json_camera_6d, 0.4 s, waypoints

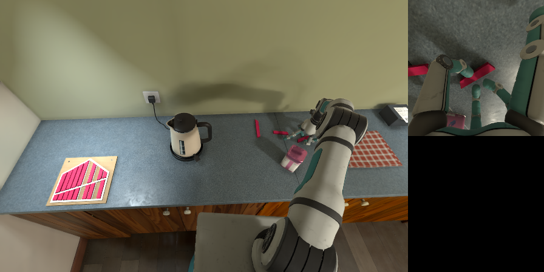R 564 14 1091, 2 58 81, 37 75 -55, 27, tips 0 -22 133, 112 -36 129, 12 17 133, -12 17 133, -109 -35 132. Base. Camera 905, 0 -59 -81
{"arm": {"position": [0.564, 0.014, 1.091], "rotation": [0.930, -0.311, 0.198, 0.368, 0.753, -0.545], "gripper": 0.027, "thumb": [0.000, -0.022, 0.133], "index": [0.112, -0.036, 0.129], "middle": [0.012, 0.017, 0.133], "ring": [-0.012, 0.017, 0.133], "little": [-0.109, -0.035, 0.132]}, "base": [0.000, 0.000, 0.000]}

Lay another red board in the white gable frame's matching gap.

{"arm": {"position": [0.564, 0.017, 1.095], "rotation": [0.930, -0.311, 0.197, 0.368, 0.754, -0.545], "gripper": 0.018, "thumb": [0.000, -0.017, 0.133], "index": [0.112, -0.037, 0.129], "middle": [0.009, 0.013, 0.133], "ring": [-0.009, 0.013, 0.133], "little": [-0.113, -0.036, 0.129]}, "base": [0.000, 0.000, 0.000]}
